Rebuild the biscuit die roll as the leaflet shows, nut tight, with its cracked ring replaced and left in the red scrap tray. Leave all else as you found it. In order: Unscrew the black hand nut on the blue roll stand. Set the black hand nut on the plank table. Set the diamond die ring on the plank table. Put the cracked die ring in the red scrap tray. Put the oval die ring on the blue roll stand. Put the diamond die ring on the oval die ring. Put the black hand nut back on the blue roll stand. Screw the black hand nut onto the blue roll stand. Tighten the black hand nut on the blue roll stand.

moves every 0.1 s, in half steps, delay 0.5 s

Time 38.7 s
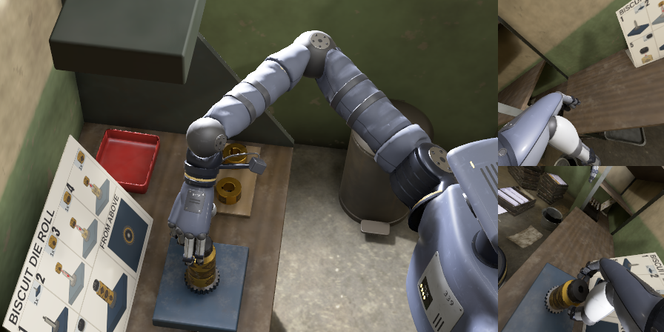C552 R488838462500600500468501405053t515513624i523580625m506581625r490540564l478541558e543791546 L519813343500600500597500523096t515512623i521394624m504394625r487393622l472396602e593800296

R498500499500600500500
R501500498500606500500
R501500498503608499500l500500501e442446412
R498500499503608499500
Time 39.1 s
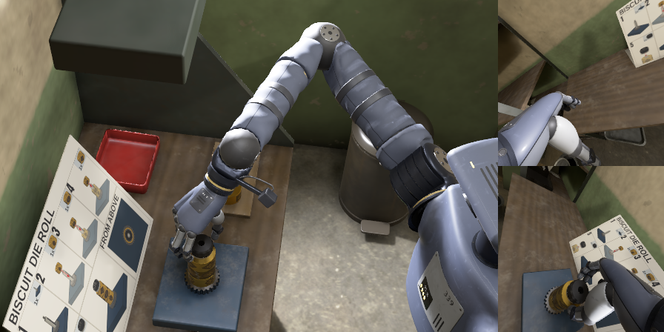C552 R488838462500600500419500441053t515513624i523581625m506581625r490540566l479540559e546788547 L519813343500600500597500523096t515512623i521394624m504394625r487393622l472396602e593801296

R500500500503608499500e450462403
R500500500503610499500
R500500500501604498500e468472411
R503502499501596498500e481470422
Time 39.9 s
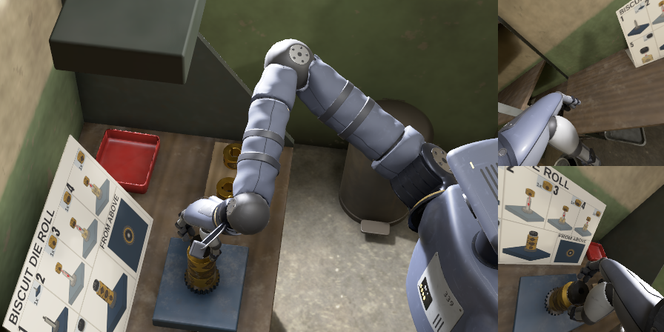C552 R488838462499600499437500577053t515513624i523581625m506581625r490540566l479539560e527774518 L519813343500600500597500523096t515512623i521394624m504394625r487393622l472396602e593801296

hold
R498500499500498500500t500508500i500492500m500492500
R498500499500494500500t500512500i500488500m500488500
R500500500500490500500t500512500i500489500m500489500
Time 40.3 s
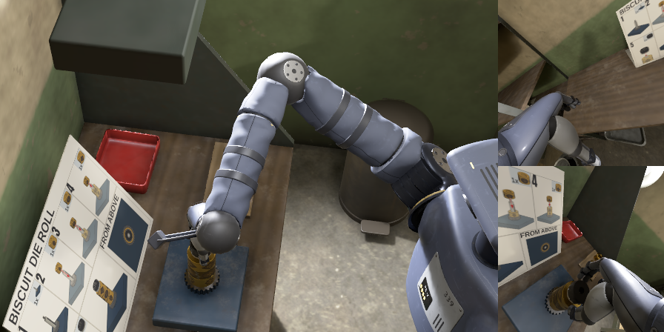C552 R488838462500600500482500598053t515513624i523581625m506581625r490540566l479539560e525769507 L519813343500600500597500523096t515512623i521394624m504394625r487393622l472396602e593800296

R502500501500478500500t500504500i500499500m500499500
R500500500500444500500t501517496i499495498m500494497r500501498l500500498
R500500500500412500500t502529491i499488497m500489495r500500497e528498557
R501500503500396500500t502532490i499485497m500486495r500500497l501500497
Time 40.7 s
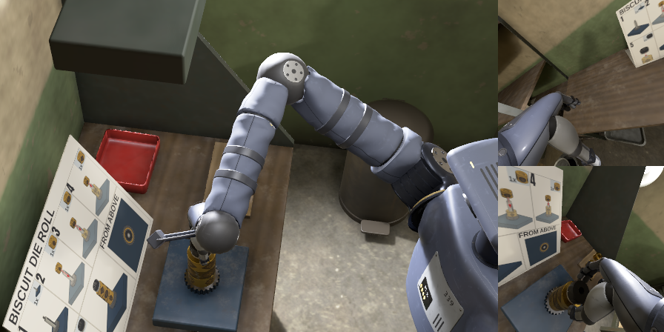C552 R488838462500600500482500598052t515513624i523580625m506581625r490540566l479539560e524769507 L519813343500600500597500523096t515512623i521394624m504394625r487393622l472396602e593800296

R498498504500394500500t502533489i499483496m500484495r500500497e542518590
R498498504500394500500r500500497l501501498
R499498502500392500500r500500497l500500498e551544600
R499498502498392499500r500500497l500500498
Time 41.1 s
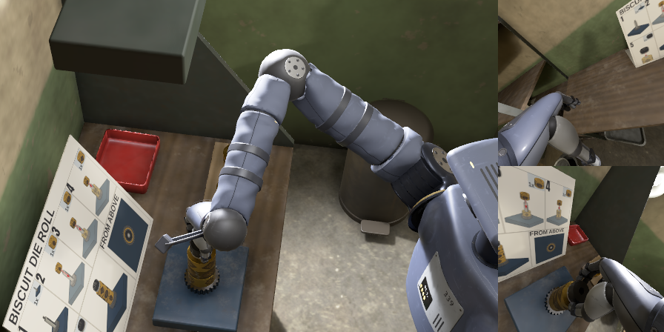C552 R488838462500600500469500595041t516518625i524574625m506574626r490540566l479539560e526769510 L519813343500600500597500523096t515512623i521394624m504394625r487393622l472396602e593800296

R498498504497394501500e555556582
R498498504497402501500t501533489r500501497l500501498
R497498503497410501500
R497498503498414499500
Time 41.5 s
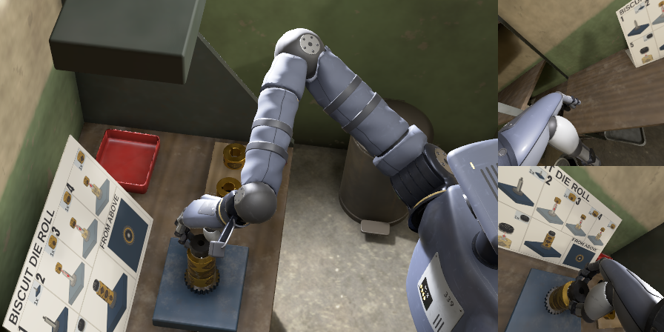C552 R488838462501600500408501539038t516520624i524572625m506573625r490540562l479540556e534773528 L519813343500600500597500523096t515512623i521394624m504394625r487393622l472396602e593801296

R497498503498416499500t500533489r499501499l500501498
R497498501498418499500
R497498501498416499500
R497498503498412499500i497484496r500502499
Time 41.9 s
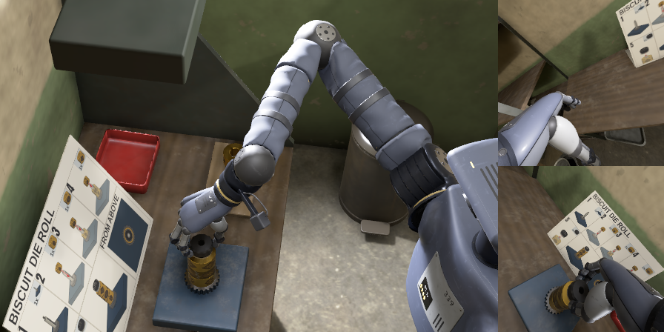C552 R488838462500600501407501464038t517520624i525572625m506573625r490540559l479540554e544784544 L519813343500600500597500523096t515512623i521394624m504394625r487393622l472396602e593801296

R497498503498406499500
R496498500498400499500e446502453
R496496500501394498500
R496496500501392498500
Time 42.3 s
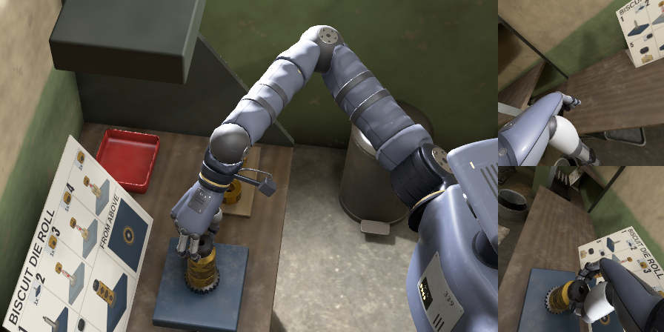C552 R488838462500600501445501416038t517520624i525572625m506573625r490541557l478542552e546790548 L519813343500600500597500523096t515512623i521394624m504394625r487393622l472396602e593801296

R496496498499392497500t499531490e435496418
R498496499498392499500
R498496499500396500500e450494418
R498498499503406499500
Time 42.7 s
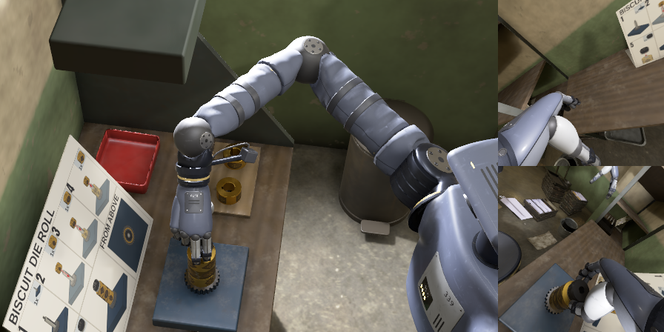C552 R488838462500600500511500401038t517521624i524573625m506574625r490543556l478542551e537793542 L519813343500600500597500523096t515512623i521394624m504394625r487393622l472396602e593800296

R499498497503430499500
R499498497501466498500
hold
hold
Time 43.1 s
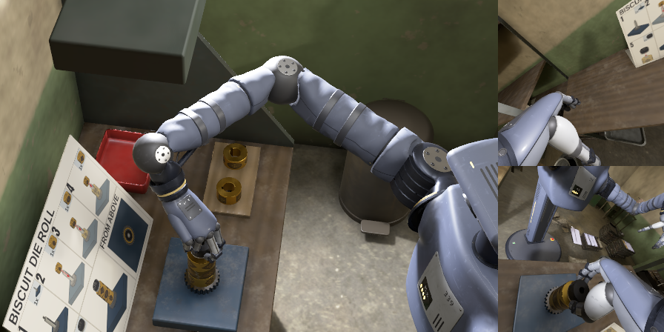C552 R488837462499600499578500438038t516521624i524573625m506574625r490543556l478542551e525793526 L519813343500600500597500523096t515512623i521394624m504394625r487393622l472396602e593801296

hold
R497478501500508500500e503482499
R496458505500520500500e507476505
R493458512500540500500
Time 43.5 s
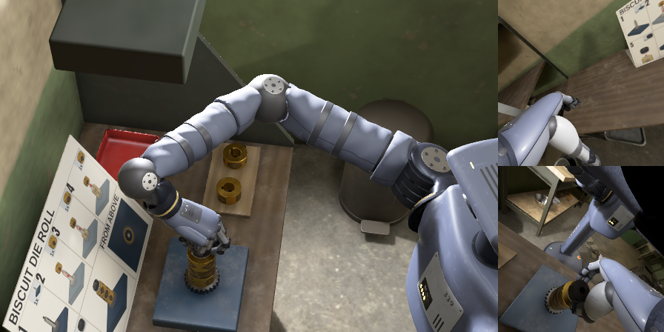C552 R488837462500600499599500483038t515521624i524573625m506574625r490543556l478542551e519792516 L519813343500600500597500523096t515512623i521394624m504394625r487393622l472396602e593801296

R490476519500556500500
R488488523500564500500t504531490m500482494
R488492523500566500500e532498553
R488494523500566500500e533496551
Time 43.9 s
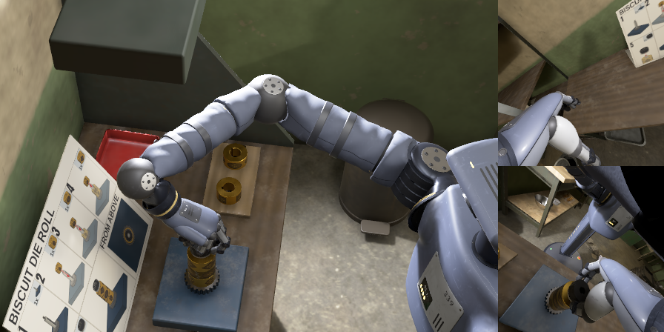C552 R488836462500600500598500481038t514521624i524573625m506575625r490543556l478542551e519791515 L519813343500600500597500523096t515512623i521394624m504394625r487393622l472396602e593801296

R488494523500566500500e537502552
R488498523500566500500e540508554
R488500523500566500500e542502550
R488502523500566500500
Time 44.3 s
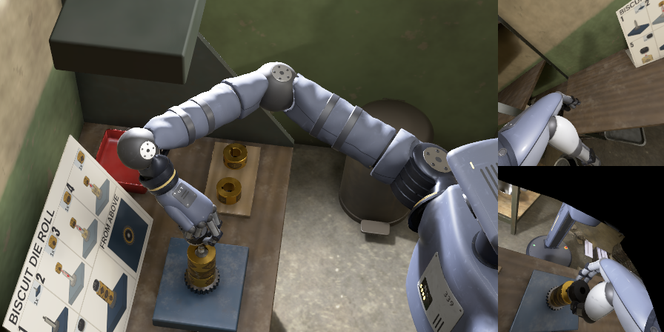C552 R486830466500600500585500447038t514521624i524573625m506575625r490543556l478542551e523790523 L519813343500600500597500523096t515512623i521394624m504394625r487393622l472396602e593801296

R486502522499566502500
R487506521499566502500
R488514523500566500500
R488522523500566500500
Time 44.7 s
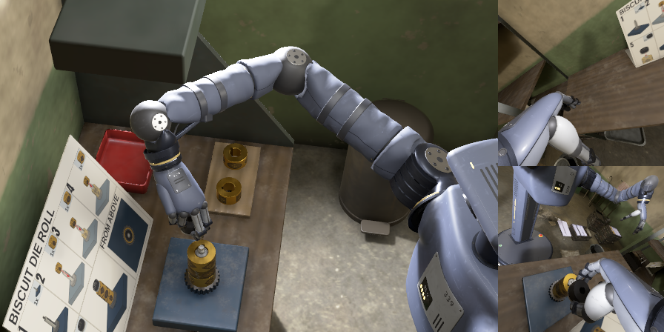C552 R483829470500600500550500413038t514521624i524573625m506574625r490543556l478542551e531790534 L519813343500600500597500523096t515512623i521394624m504394625r487393622l472396602e593801296

R489534521500564500500e539512532
R491564516500550500500e532518527
R493590510499532502500t504531490i497483496e517522516
R498608506500516500500e507526509
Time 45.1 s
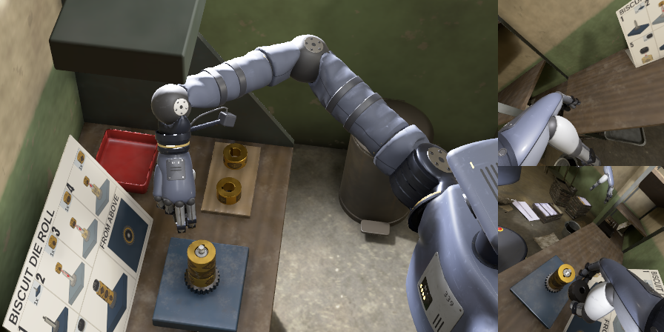C552 R480830475500600500503500400038t514521624i524573625m506574625r490543556l478542551e540792543 L519813343500600500597500523096t515512623i521394624m504394625r487393622l472396602e593801296

R499608502e500524504
R502596501e494522500
R503578499e493516497
R501554498
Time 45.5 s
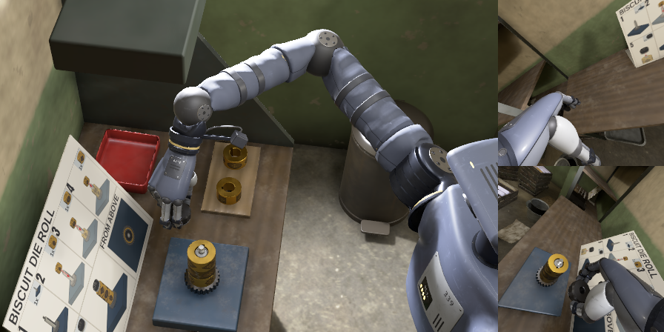C552 R477838480500600500459500409038t514521624i524573625m506574625r490543556l478542551e547795550 L519813343500600500597500523096t515512623i521394624m504394625r487393622l472396602e593801296

R500532500
R499514502
hold
hold
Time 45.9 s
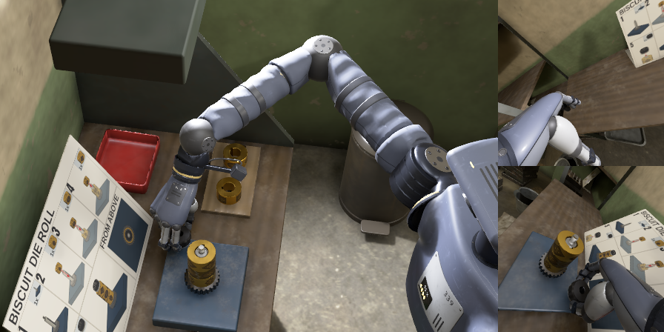C552 R477860480501600500453500412038t515521624i523573625m506574625r490543556l478542551e547800551 L519813343500600500597500523096t515512623i521394624m504394625r487393622l472396602e593800296

hold
Rt502524494i499487497m500487496
R500502500500498500500t501508499i500495499m500495499
Rt500499500i500501500m500501500
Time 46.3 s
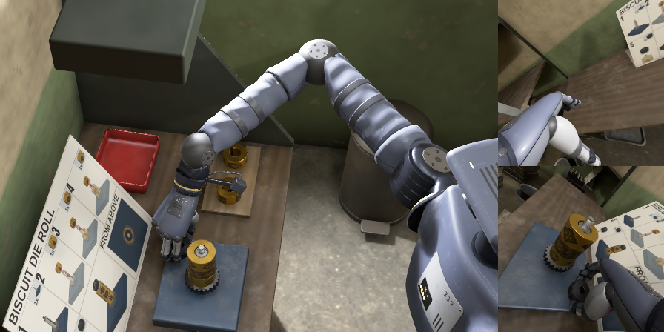C552 R477868480500600500453500412038t516521624i523573625m506574625r490543556l478542551e546802551 L519813343500600500597500523096t515512623i521394624m504394625r487393622l472396602e593801296

R500496500t500498500i499503500m500502500
R502472501t500498500i499504500m500503500
R500440500500502500500t500497500i500504500m500504500
R500406500t500489500i500511500m500511500r500498503l501498502
R502380496500502500500t500482500i500518500m500518500r500497504l501497503e508470501
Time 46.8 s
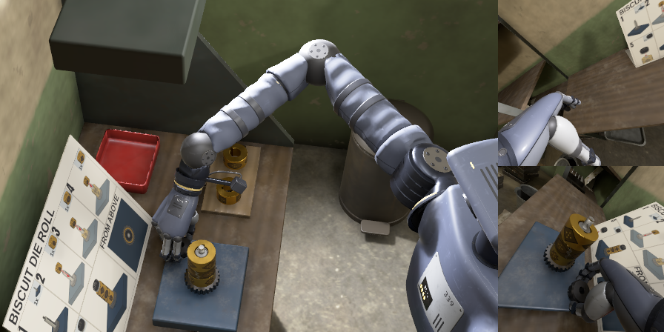C552 R477868480500600500454500411039t516519624i524573625m506574625r490543556l478542551e546802551 L519813343500600500597500523096t515512623i521394624m504394625r487393622l472396602e593801296

R506370492500504500500t500486500i500513500m500513500r500500505l500499504e505464498
R513376479500510500500r500499503l500499503e502462494
R532416446501528498500r500500502
R546460417501546498500r500500502l500500502
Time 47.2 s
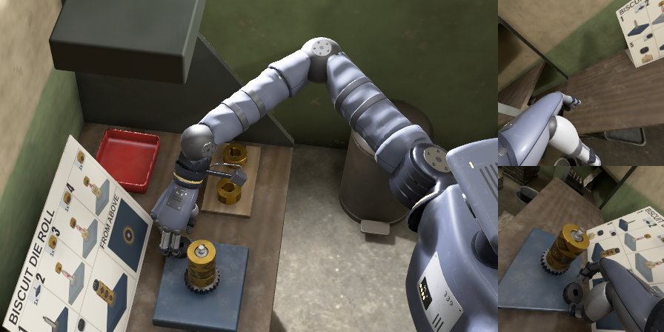C552 R477860480500600500453500412048t516516624i523578625m506579625r490543556l478542551e547801551 L519813343500600500597500523096t515512623i521394624m504394625r487393622l472396602e593801296

R544492421500544500500r500500502l501500502
R532502444499532502500r500500502
R519504471500518500500r500500502l500500502
R507504488r500500502l500500502
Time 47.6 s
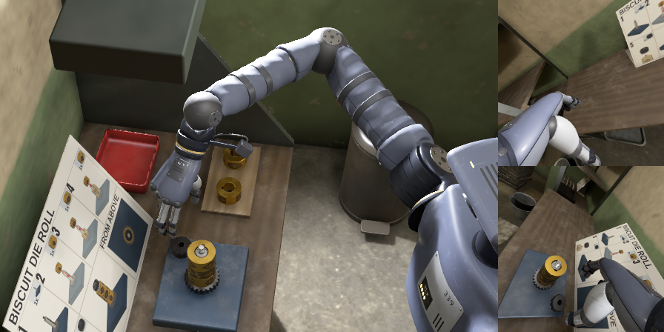C552 R479834477500600500447500415078t515500625i523593625m506594625r490541561l478539556e549794551 L519813343500600500597500523096t515512623i521394624m504394625r487393622l472396602e593800296

hold
Rr500499501
hold
hold
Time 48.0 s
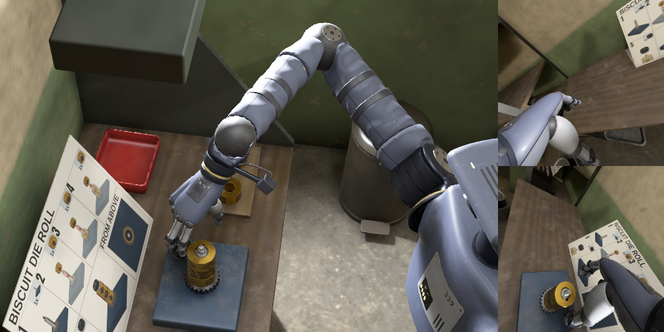C552 R488832463499600500426500432079t516500625i523593625m506594625r490541564l479539558e547789548 L519813343500600500597500523096t515512623i521394624m504394625r487393622l472396602e593800296

R502520501
R503540499
R502552501e499510502
R500550500e499508502
R500540500
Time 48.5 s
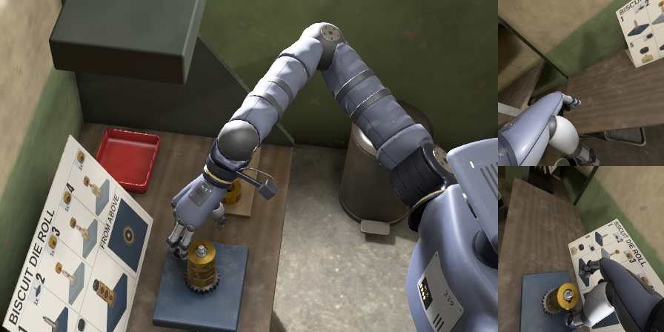C552 R488832462500600500425500433079t516500625i523593625m506594625r490540566l479539559e546788548 L519813343500600500597500523096t515512623i521394624m504394625r487393622l472396602e593800296

R500530500
R500516500
hold
hold
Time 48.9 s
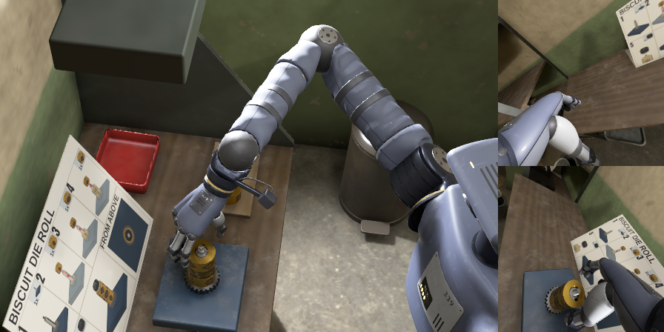C552 R488841462500600500425500433079t516500625i523593625m506594625r490540566l479539559e546790548 L519813343500600500597500523096t515512623i521394624m504394625r487393622l472396602e593801296

hold
Rt499508500i500492500m500492500
Rt499511500i500488500m500488500
Rt500511500i500488500m500488500
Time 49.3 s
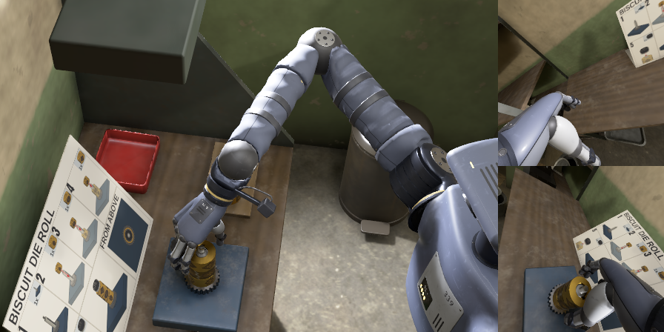C552 R488846462500600500425500433079t516500625i523593625m506594625r490540566l479539559e545791548 L519813343500600500597500523096t515512623i521394624m504394625r487393622l472396602e593801296

Rt500510500i500488500m500488500
Rt500510500i500488500m500488500
Rt500500499i500499500m500493500
Rt501511499i500496499m500496498r500500499l500500499
Rt502525496i499490498m500492497r500500497l501500497
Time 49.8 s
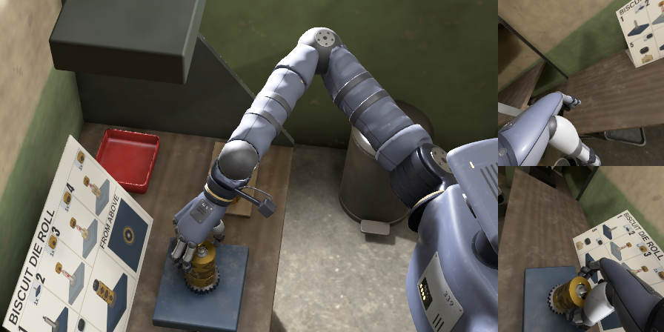C552 R488846462500600500425500433061t515508625i523584625m506585625r490540566l479539559e545791548 L519813343500600500597500523096t515512623i521394624m504394625r487393622l472396602e593801296

Rt502534492i499485497m500487495
Rt502532493m500486496r500500497l501501497
R500496500t503534491i498481496m500482495r500500497l501501497
R500472500r500500497
R500446500r500500497l500500498
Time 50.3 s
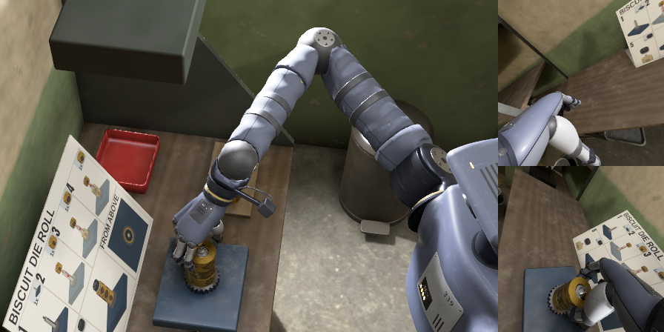C552 R488846462500600500425500433050t515512624i524578625m506577625r490540565l479539559e545791548 L519813343500600500597500523096t515512623i521394624m504394625r487393622l472396602e593801296

R500430500499502502500
R504430502500506500500r500501497l500500498
R513442510500522500500e514478504
R523458523500542500500e522482509
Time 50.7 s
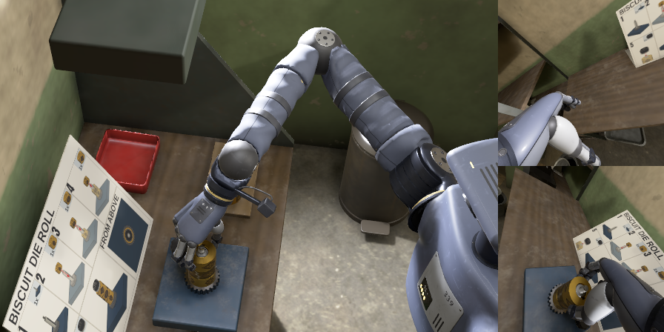C552 R488846462500600500425501433048t515514624i524578625m506578625r490540561l479540555e545791548 L519813343500600500597500523096t515512623i521394624m504394625r487393622l472396602e593801296

R532476531500556500500r499501499l500501499e523490512
R535488534500562500500e518494510
R535498534500564500500e512490503
R536506533501566498500r500502499l500501499
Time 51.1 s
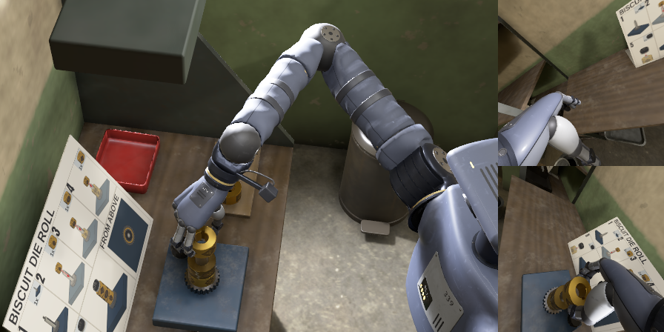C552 R488832462500600500423500436048t515514624i524577625m507577625r490540558l479540553e546789548 L519813343500600500597500523096t515512623i521394624m504394625r487393622l472396602e593801296

R536522533501566498500
R532542531503560499500
R523572523503542499500
R512594512503524499500
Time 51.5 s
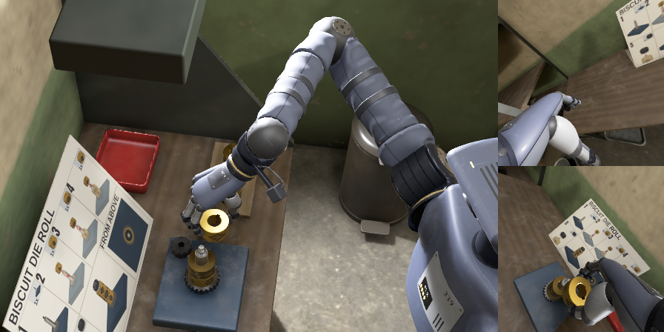C552 R495828469500600499404500473048t515514624i524577625m507577625r490541557l479541551e551786550 L519813343500600500597500523096t515512623i521394624m504394625r487393622l472396602e593800296

R507606505
R504604502500502500500e477548497
R502590501e481552499
R502572501
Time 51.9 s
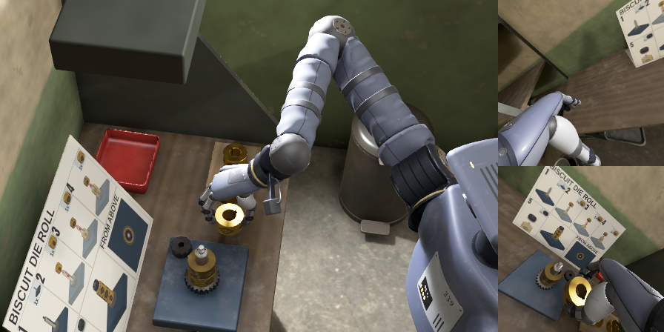C552 R502835476500600499402500517048t515514624i524577625m507577625r490543556l478542551e551785550 L519813343500600500597500523096t515512623i521394624m504394625r487393622l472396602e593801296

R500548500
R501528498
R501510498
hold
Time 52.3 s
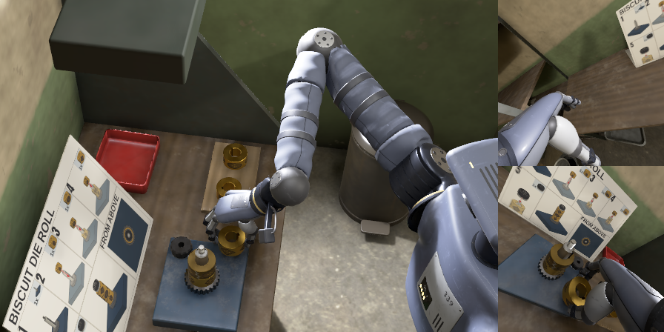C552 R503858477500600500403500524048t515514624i524577625m507577625r490543556l478542551e546792549 L519813343500600500597500523096t515512623i521394624m504394625r487393622l472396602e593800296

R502498501
hold
R502500501t502526495i498486498m499487497
Rt501509499i499495499m500495499
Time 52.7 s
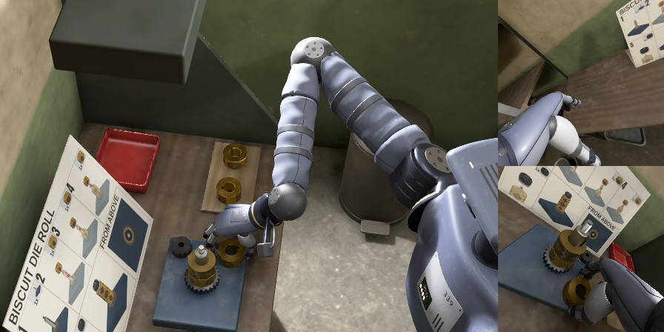C552 R503868477500600500403500524048t515514624i524577625m507577625r490543556l478542551e543798548 L519813343500600500597500523096t515512623i521394624m504394625r487393622l472396602e593801296

R502500501500498500500t500499500i500501500m500501500
Rt500498500i500502500m500502500
R500496500500498500500t500497500i500503500m500503500
R500472500500500500500t500496500i500504500m500504500
R500442500500502500500t499490500i500511500m500511500r500498504l500499503
R500408500t499488500i500513500m500513500r500499504
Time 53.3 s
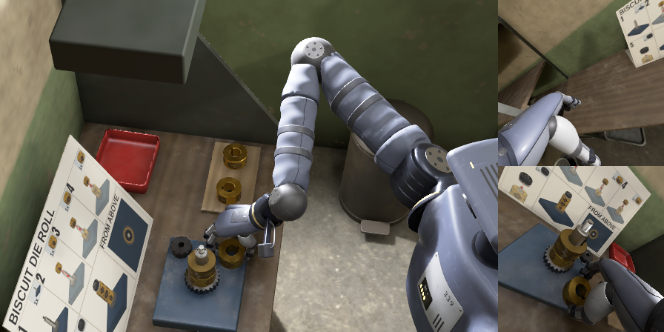C552 R503868477500600500403500524050t516513624i524578625m506578626r490543556l478542551e543798548 L519813343500600500597500523096t515512623i521394624m504394625r487393622l472396602e593801296

R499384497t499492500i500509500r500498507l501498506
R492372492l501499503
R484378482r500500503
R458418456r500500502l500500502e463442454
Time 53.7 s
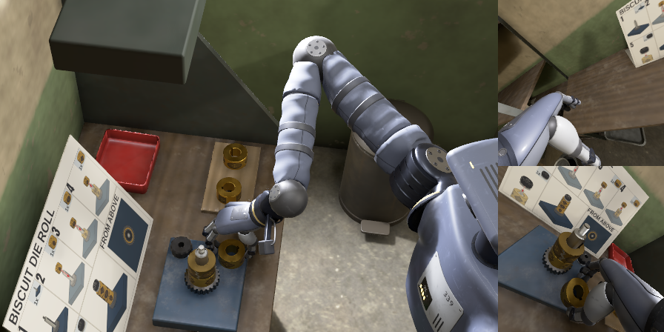C552 R503864477500600500403500523058t516509624i524583625m506582626r490543556l478542551e544798549 L519813343500600500597500523096t515512623i521394624m504394625r487393622l472396602e593801296

R432462434t500501500r500500502e442444432
R434494435
R454506455r500500501l500500502
R477506477r500500501
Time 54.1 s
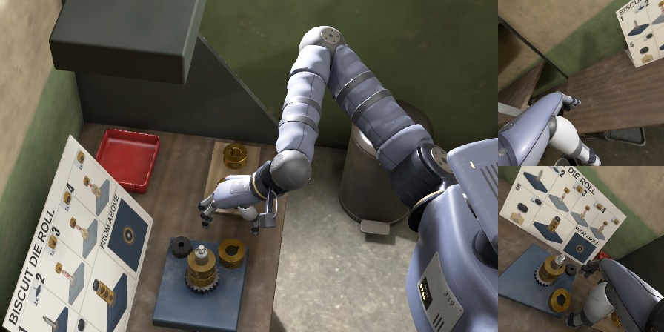C552 R502839476500600500403500524080t515499625i524594626m506594626r490540563l479539556e547792549 L519813343500600500597500523096t515512623i521394624m504394625r487393622l472396602e593801296

R490502493
hold
hold
hold
